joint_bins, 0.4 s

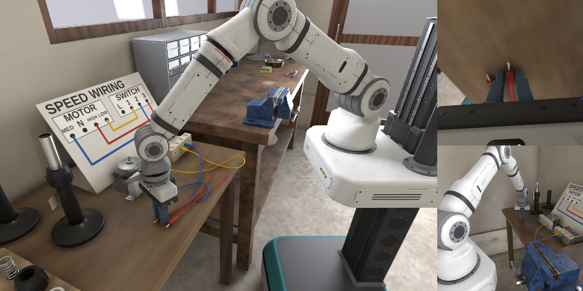R joints -22 53 86 0 41 -21, 634 230 13, 1 1 -100, 68 -74 0, 18. Torso joints 505. Camera 479 738 514, 0 -87 -49, -100 0 0

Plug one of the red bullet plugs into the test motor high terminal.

128 127 130 129 126 128 0 128
